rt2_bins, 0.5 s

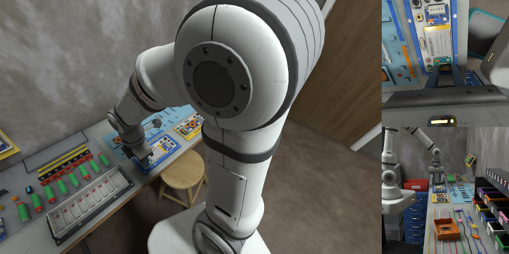R 358 163 34, 0 0 -100, -92 -39 0, 30. Camera -3 120 557, 63 -26 -73, -38 -92 0

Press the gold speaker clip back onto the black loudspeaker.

0 128 128 125 128 128 128 204
